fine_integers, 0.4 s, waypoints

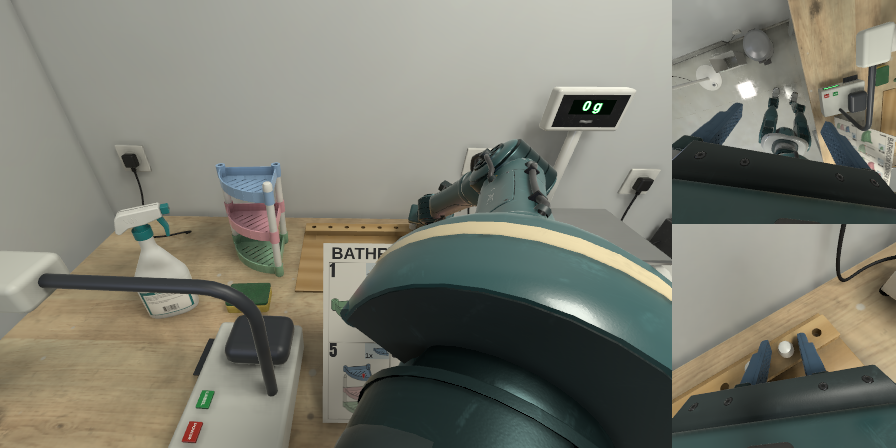R 237 -877 44, 14 -74 -66, -98 -17 -1, 37. L 403 106 516, 0 0 -100, 0 -100 0, 110. Base. Head -58 34. Camera 76 -76 568, 43 -70 -57, -85 -52 0
23712,-87732,4438,18876,-15887,8618,3738,40328,10586,51615,31416,5,3,11000,0,0,0,-10201,6010

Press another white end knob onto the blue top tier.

23649,-87688,4434,18855,-15821,8565,38,40282,10615,51631,31417,4,6,11000,-1,1,-1,-10180,6007
